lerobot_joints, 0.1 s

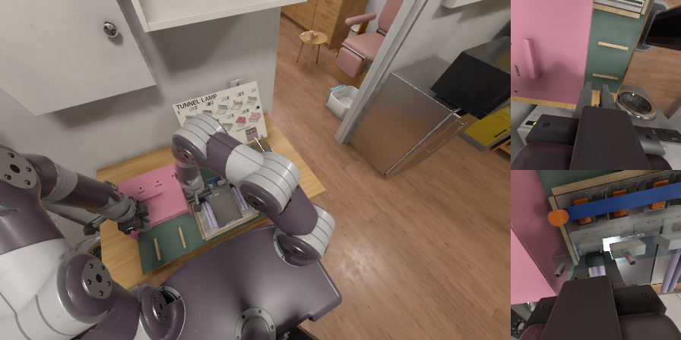R joints -31 41 30 88 0 22 31, 401 16 69, -1 0 -100, -1 -100 0, 31. L joints 5 17 20 124 0 19 -95, 351 213 178, 0 0 -100, -100 1 0, 18. Torso joints 837. Base. Camera 5 -31 830, 48 -25 -84, -45 -89 0
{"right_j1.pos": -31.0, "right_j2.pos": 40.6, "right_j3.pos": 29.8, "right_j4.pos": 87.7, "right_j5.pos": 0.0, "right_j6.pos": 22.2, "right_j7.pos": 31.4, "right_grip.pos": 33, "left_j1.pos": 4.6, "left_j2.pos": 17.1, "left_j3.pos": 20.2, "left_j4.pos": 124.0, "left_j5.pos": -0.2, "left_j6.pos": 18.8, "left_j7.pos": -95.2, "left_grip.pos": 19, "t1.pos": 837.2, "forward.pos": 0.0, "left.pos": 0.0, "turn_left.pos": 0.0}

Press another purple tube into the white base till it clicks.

{"right_j1.pos": -30.8, "right_j2.pos": 41.0, "right_j3.pos": 29.5, "right_j4.pos": 87.1, "right_j5.pos": 0.0, "right_j6.pos": 22.7, "right_j7.pos": 31.4, "right_grip.pos": 0, "left_j1.pos": 4.6, "left_j2.pos": 17.1, "left_j3.pos": 20.2, "left_j4.pos": 124.0, "left_j5.pos": -0.3, "left_j6.pos": 18.8, "left_j7.pos": -95.2, "left_grip.pos": 20, "t1.pos": 837.3, "forward.pos": 0.2, "left.pos": -0.1, "turn_left.pos": 0.0}
